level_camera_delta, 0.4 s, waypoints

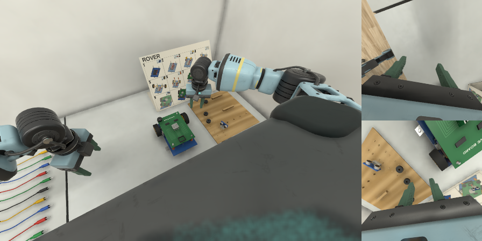R 80 513 471, 0 100 0, -100 0 0, 39. L -309 460 166, 0 100 1, 1 -1 100, 78. Base. Camera 1371, 0 81 59, 100 0 0

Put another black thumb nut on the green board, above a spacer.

R561524523500462499500 L500500500 B500500500
